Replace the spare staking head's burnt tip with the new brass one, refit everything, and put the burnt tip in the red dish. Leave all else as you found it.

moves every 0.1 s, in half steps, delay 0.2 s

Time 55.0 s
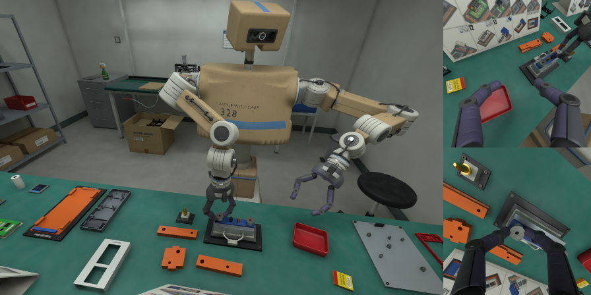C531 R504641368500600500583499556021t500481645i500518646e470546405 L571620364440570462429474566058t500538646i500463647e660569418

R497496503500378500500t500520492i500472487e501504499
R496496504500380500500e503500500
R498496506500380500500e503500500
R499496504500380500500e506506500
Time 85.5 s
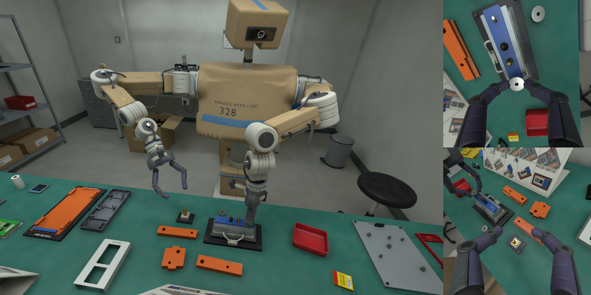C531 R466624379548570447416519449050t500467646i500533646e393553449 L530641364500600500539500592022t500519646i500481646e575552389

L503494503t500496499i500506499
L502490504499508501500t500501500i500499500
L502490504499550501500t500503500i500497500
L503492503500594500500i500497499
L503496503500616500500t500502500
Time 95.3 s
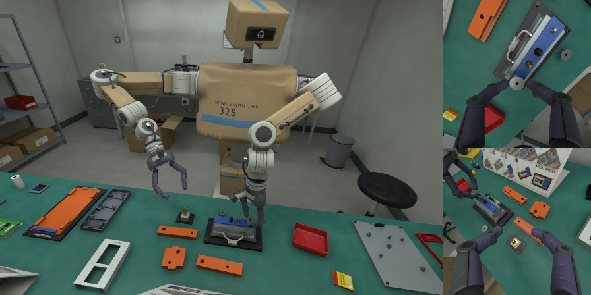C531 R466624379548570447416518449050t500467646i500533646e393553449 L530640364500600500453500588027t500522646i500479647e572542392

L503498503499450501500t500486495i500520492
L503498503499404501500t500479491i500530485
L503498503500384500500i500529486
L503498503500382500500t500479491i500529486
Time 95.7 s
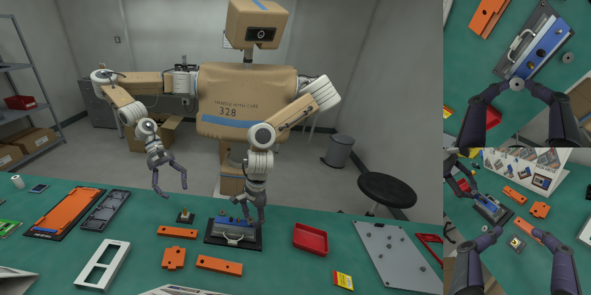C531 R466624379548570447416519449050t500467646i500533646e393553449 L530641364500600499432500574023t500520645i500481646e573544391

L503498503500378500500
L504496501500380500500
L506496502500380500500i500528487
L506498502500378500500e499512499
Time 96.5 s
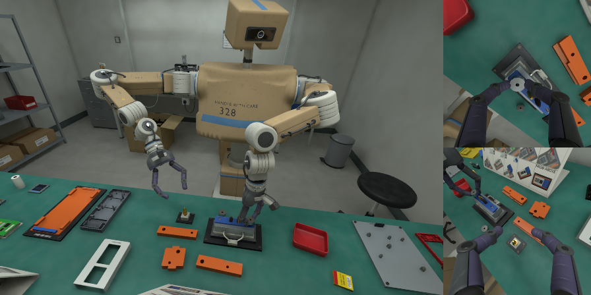C531 R466624379548570447416518449050t500467646i500533646e393553449 L530641364499600500442499418021t500520645i500482645e575551389

L506498502501380499500e489500504
L507496504500380500500
L507496504500380500500e499504499
L507498504500380500500e495496503
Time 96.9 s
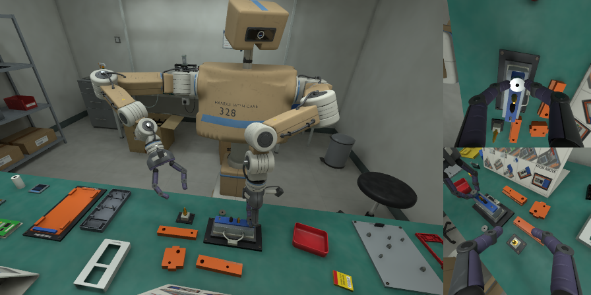C531 R466624379548570447416518449050t500467646i500533646e393553449 L530641364500600500528500404021t500519645i500482646e575552389

L504498504500378500500e492496503
L504498504500380500500e492500503
L506498505500378500500t500482492i500528487e494502500
L506496505500378500500e496506502
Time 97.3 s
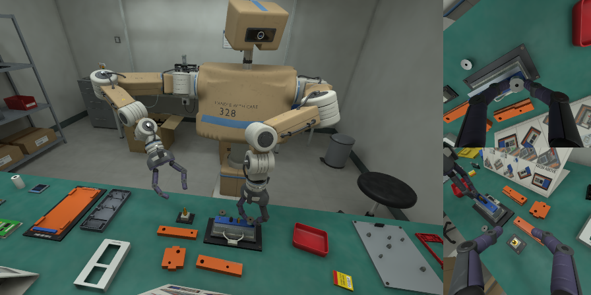C531 R466623379548570447416519449050t500467646i500533646e393553449 L530641364500600499592500462021t500519645i500481646e575551389

L504498504501380501500e496502502
L504498504501380501500t500483493i500527488e494496500
L504496504500380500500
L504498504500386500500e494504500
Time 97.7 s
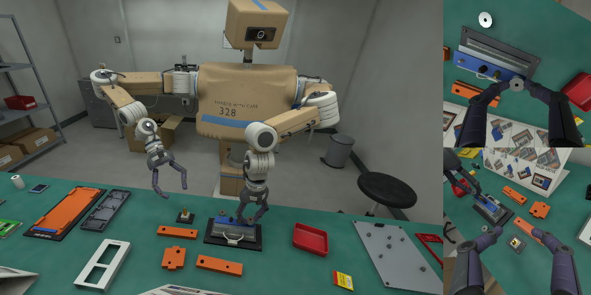C531 R466624379548570447416518449050t500467646i500533646e393553449 L530641364500600499588500548021t500518645i500481646e575551389

L504498504500430500500
L504496504500474500500
hold
hold
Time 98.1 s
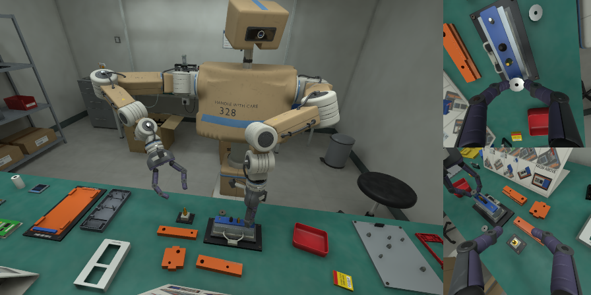C531 R466624379548570447416519449050t500467646i500533646e393553449 L530641364500600499540501592022t500519645i500481646e575551389

L504494504t500487495i500521492
L504490504500510500500t500496499i500507498
L504490504500550500500t500501500i500499500
L504492504500596500500t500503500i500497500
L503494503500620500500e488472508
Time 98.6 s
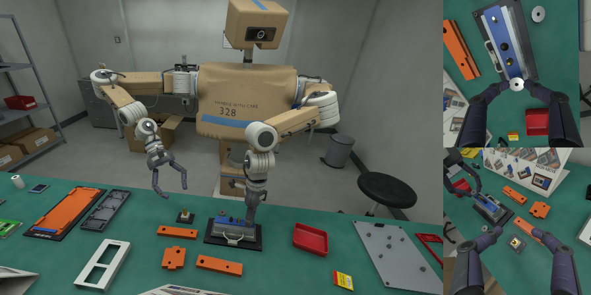C531 R466624379548570447416519449050t500467646i500533646e393553449 L530640364500600499545501589024t500519646i500480647e575550389

L500496503500622500500
L500496503500624500500i500501499
L503498503500622500500
L504498501500622500500t500501500i500499500e495496503
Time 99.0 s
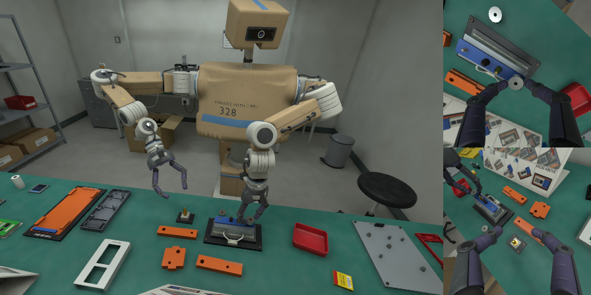C531 R466623379548570447416518449050t500467646i500533646e393553449 L530639364500600499597500524029t500522645i500477647e574545390

L503496503500622500500i500499500e497506500
L503498503500620500500
L503498503500622500500t500501500e492500503
L502498504500622500500e497504500
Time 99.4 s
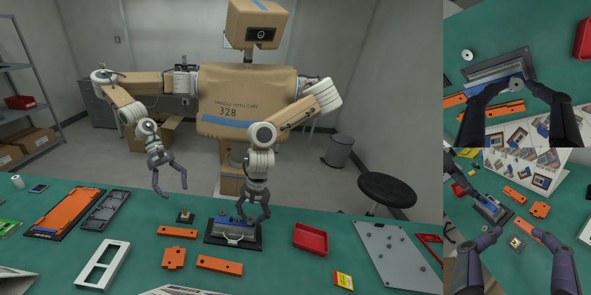C531 R466623379548570447416518449050t500467646i500533646e393553449 L530639364500600500580500439030t500523645i500477646e573543391

L503496503500622500500e497504500
L503496503499620499500e497504500
L503498503499622499500
L503498503500622500500e496500502
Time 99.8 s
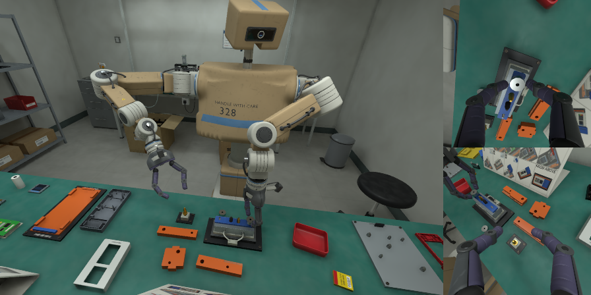C531 R466623379548570447416518449050t500467646i500533646e393553449 L531639364500600500502500400031t500524645i500477646e573543391

L501496501500620500500e497504500
L503498503500620500500e497504500
L503498503500620500500e497504500
L503498503500620500500e497504500
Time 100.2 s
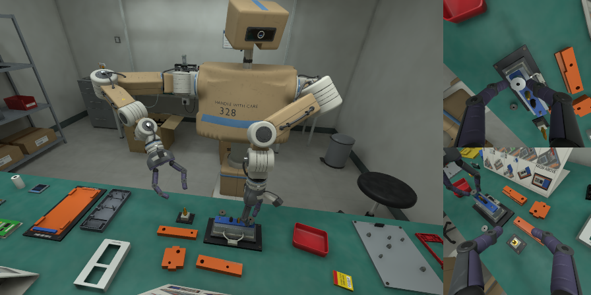C531 R466623379548570447416518449050t500467646i500533646e393553449 L531639364500600500423500436031t500524645i500477646e573543391

L503498503500618500500e496500502
L503498503500620500500e497504500
L503496503500624500500e497506500
L501496501500622500500
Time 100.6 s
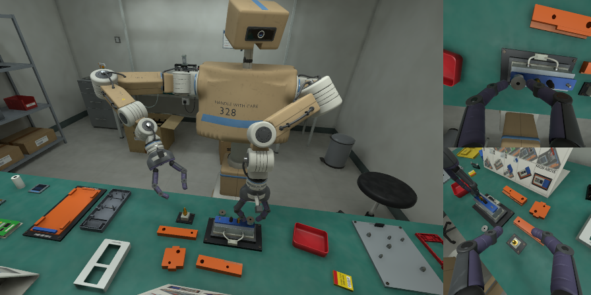C531 R466624379548570447416519449050t500467646i500533646e393553449 L531640364500600500402500520031t500524645i500477646e573543391

L501498501500614500500
L503496503500570500500
hold
hold
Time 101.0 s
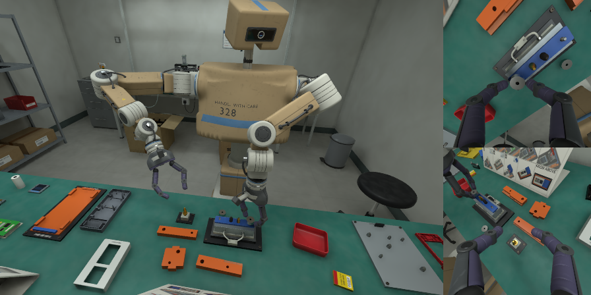C531 R466623379548570447416518449050t500467646i500533646e393553449 L531640364501600500449501586031t500524645i500477646e571541392

hold
L501504501500500503500t500496500i500504500
L501508501
Li500504500
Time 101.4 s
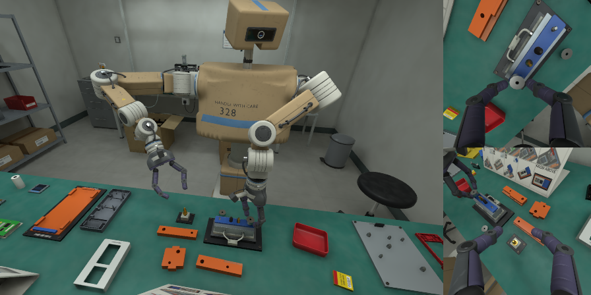C531 R466623379548570447416518449050t500467646i500533646e393553449 L530640364500600500453500588030t500523645i500477646e572541392

L501500501500492500500t500501500i500499500
L501498501500450500500t500493498i500511497
L503498503500404500500t500484494i500522491
L503498503500384500500t500479491i500530486
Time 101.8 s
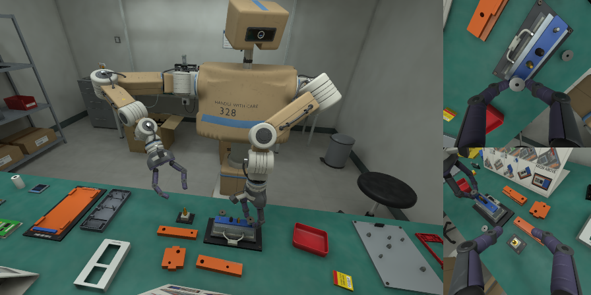C531 R466623379548570447416518449050t500467646i500533646e393553449 L530641364500600500440500580025t500521645i500480646e572542391

L503498503500380500500
L503496503500380500500t500479491i500529486
L503496503500380500500
L503498503500378500500
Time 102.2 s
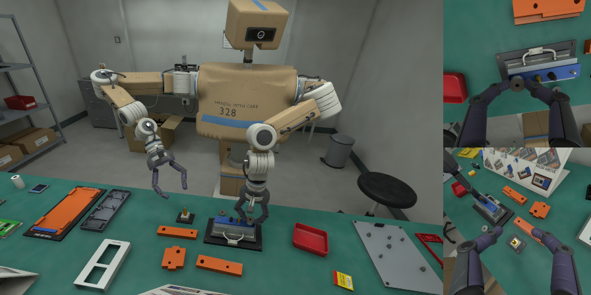C531 R466624379548570447416518449050t500467646i500533646e393553449 L530641364499600500400499506021t500519645i500482646e574548390

L504498504500380500500e500520497
L504496504501378501500e496506502
Re501502499 L506496502503380500500
L506498502501378499500e492502501
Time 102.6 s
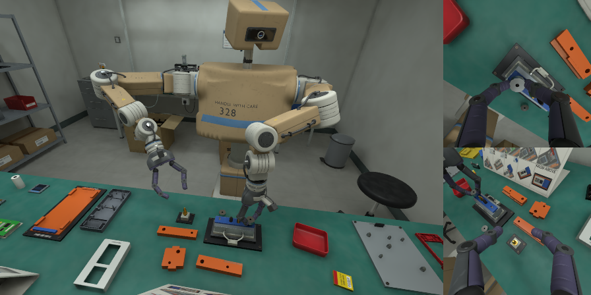C531 R466624379548571447416519449050t500467646i500533646e393552449 L530641364499600500433499425021t500519645i500482646e575551389

L504496504500378500500e496494502
L504496504500380500500e496490502
L506498502500378500500
L506496502501380499500e492504501
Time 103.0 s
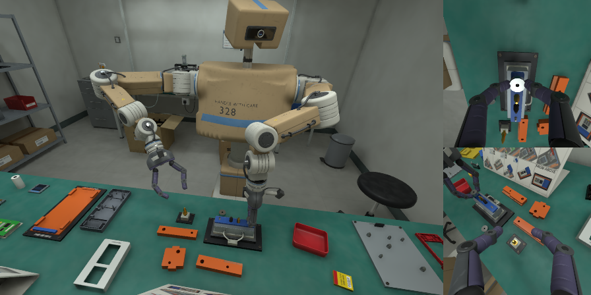C531 R466623379548570447416518449050t500467646i500533646e393553449 L530641364499600500517500402021t500519645i500482646e575551389

L504496504503378500500e492494503
L504496504501378501500
L504496504500378500500e496504502
L504496504501380499500e489496504
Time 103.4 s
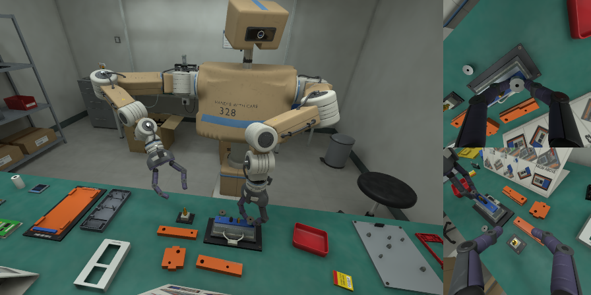C531 R466623379548570447416519449050t500467646i500533646e393553449 L530641364499600500588501452021t500519645i500482646e575552389

L504496504501378499500e490498502
L504496504500378500500e496504502
L504496504501380501500e499500499
L504498504501378501500e497496500
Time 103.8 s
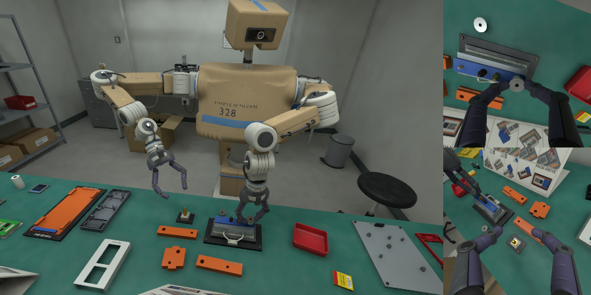C531 R466623379548570447416518449050t500467646i500533646e393553449 L530641364500600500593500538021t500519645i500481646e575552389

L503498503500386500500
L503494503500430500500
L503490503500472500500
Lt500483493i500526488
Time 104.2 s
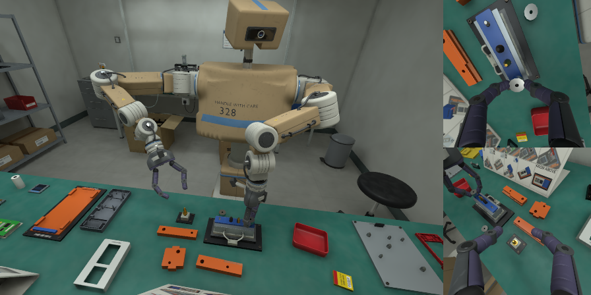C531 R466624379548570447416519449050t500467646i500533646e393553449 L530640364500600500541500591021t500519645i500481646e575552389

L502494504t500489496i500517493
Lt500492498i500513496
hold
L503494503
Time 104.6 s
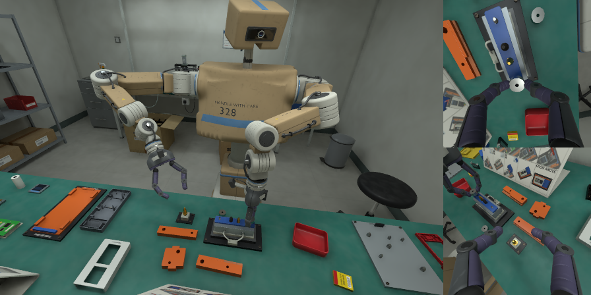C531 R466624379548570447416519449050t500467646i500533646e393553449 L530640364500600500540500592022t500519645i500481646e575552389

L503486503t500491497i500514495
L506476502500502500500e499480501
L515472495500508500500e503470503
L527476484500514500500e511474499
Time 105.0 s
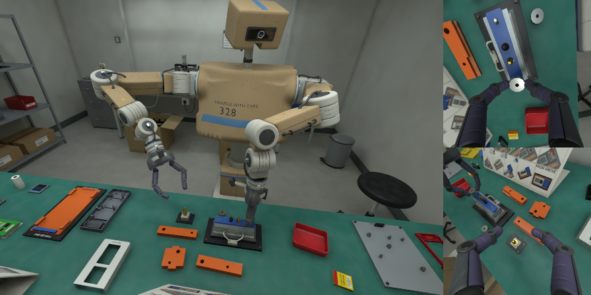C531 R466623379548570447416519449050t500467646i500533646e393553449 L530637364500600500540500591023t500520646i500481646e576550389

L548494470500520500500
L566512459500524500500
L564540461500526500500
L553560467500526500500t500490496i500515494
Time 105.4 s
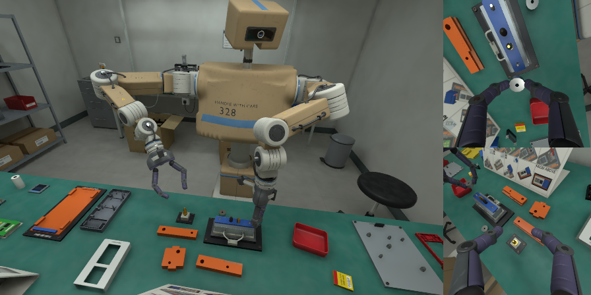C531 R466623379548570447416518449050t500467646i500533646e393553449 L539636358500600500552500585023t500520646i500481646e581547388

L537570479500524500500t500488495i500518493
L525572487497520500500t500485494i500521491
L514560494497512500500t500484493i500524489
L508544499t500482492i500527488
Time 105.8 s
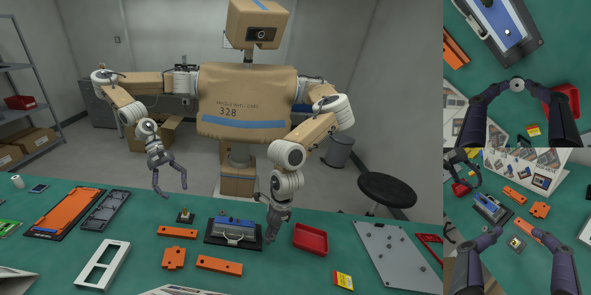C531 R466624379548570447416519449050t500467646i500533646e393553449 L548651352500600501567500575022t500519645i500481646e583556386

L504526501t500480491i500530486
L503518503t500486494i500522491
L503508503t500492497i500513495
L502502504
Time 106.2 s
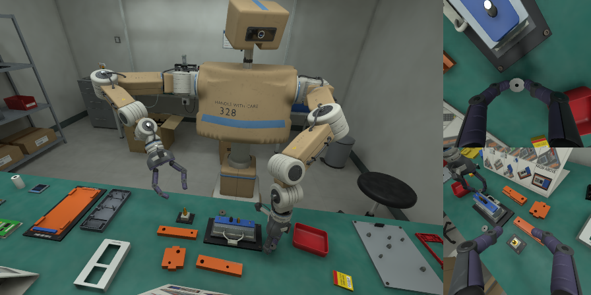C531 R466623379548570447416518449050t500467646i500533646e393553449 L548659352500600500568500573021t500519645i500481646e582561387

Li500513496
hold
hold
L503498503
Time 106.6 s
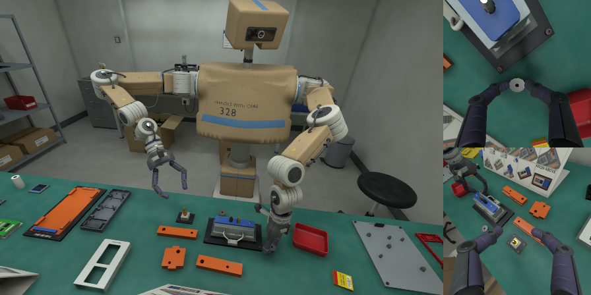C531 R466623379548570447416518449050t500467646i500533646e393553449 L548659352500600500568500573023t500519645i500481646e582562387

hold
hold
Rt500496501i500504501
Rt500478501i500521501
Rt500454494i500546495
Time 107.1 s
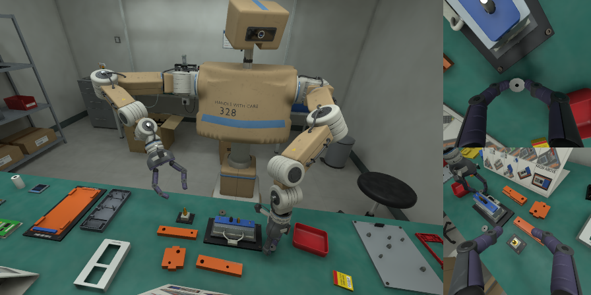C531 R466624379548570447416518449051t500466647i500534647e393553449 L548659352500600500568500573023t500519645i500481646e582562387

Rt500445483i500558484
Rt500457480i500547481
Rt500477485
Ri500511492
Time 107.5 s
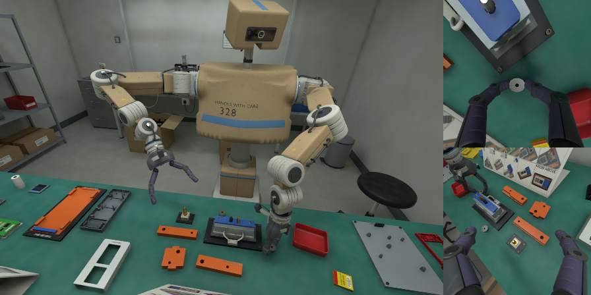C531 R466624379548570447416518449126t500409634i500592636e393553449 L548659352500600500568500573023t500519645i500481646e582562387

Rt500493494
Rt500499498
hold
Re497516503
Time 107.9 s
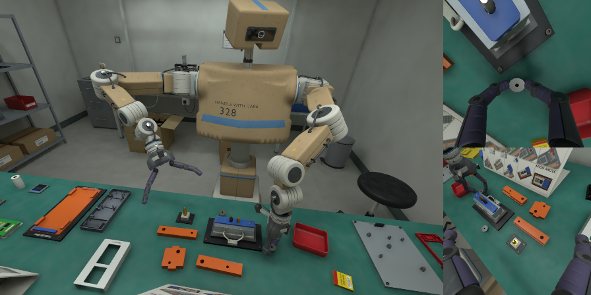C531 R466624379548570447416518449126t500398626i500602629e393553449 L548659352500600500568500573023t500519645i500481646e582562387

Re498530506 Le496506502
Re498530506
Re499528504
R504498501t500505505i500494504e501528501 Lt500493498i500511497
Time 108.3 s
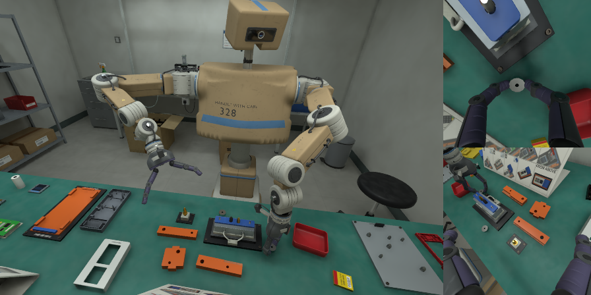C531 R466623379548570447416519449126t500399627i500602629e392558451 L548659352500600500568500573023t500519645i500481646e582562387

R521500497503506503500 Lt500497499i500504499
R544500493506514505500t500505505i500494504 L503494503t500501500i500499500
R571502486509524511500t500505504i500494503 L503482503500498503500t500503500i500497500
R590504483512530513500i500497502 L503464503502494507500t500505500i500496500
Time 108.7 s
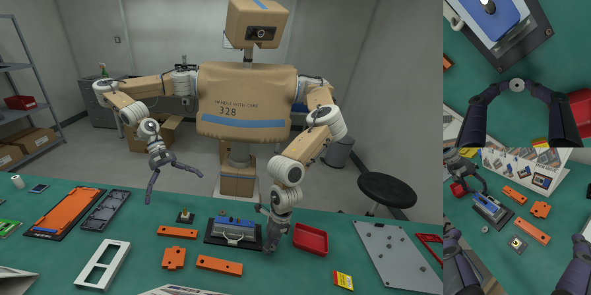C531 R470624378544572447413518453126t500404631i500597632e394561445 L548659352500600500568500573025t500520646i500480647e582562387

R604504480511534515500t500509505i500488507 L506444502504486517500t500508500i500492500
R608502478508538515500t500501501i500499501e682440352 L507428504507478528500t500506500i500494500
R611502478505540515500t500498499e714426382 L513420506509472535500
R608504478504540517500e726432425 L520420510512470540500e615476503
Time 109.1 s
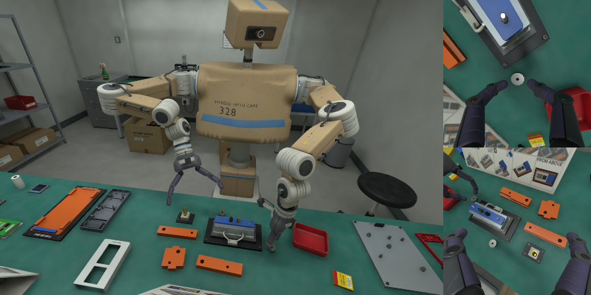C531 R490626373524580445404513477126t500411636i500588637e422554414 L549648352488599502560506580039t500528646i500473647e594556385

R599512481501540517500e716464464 L534428516517470542500
R592520483500540516500 L548434524519470541500
R572536489498530511500 L563446532521470540500
R544546493498518506500 L572456537522472541500
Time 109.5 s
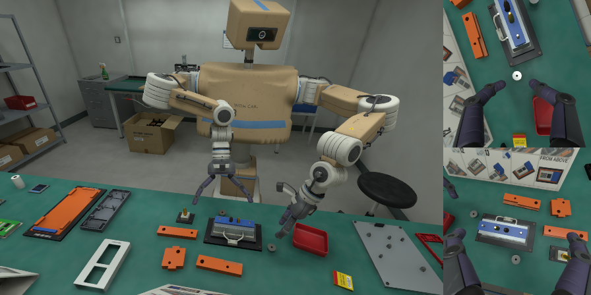C531 R511629368499582443400503505126t500407634i500592635e466546405 L555633355459591505538511592041t500529646i500472647e621552388

R520542496 L570466538523476537500
R506532500e513532501 L561472533522480533500
R499518501500500500500e501524499 L544478526517486523500
R496508502e499514499 L531484519512490516500
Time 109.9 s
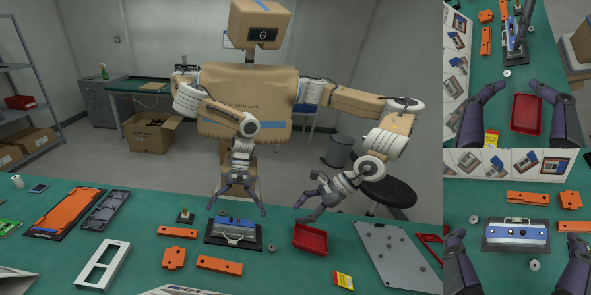C531 R518638367492582443401500513126t500407634i500592635e478554406 L569625361436576508518505598041t500529646i500472647e645557401

L516492512
hold
L499498504501500501500
hold
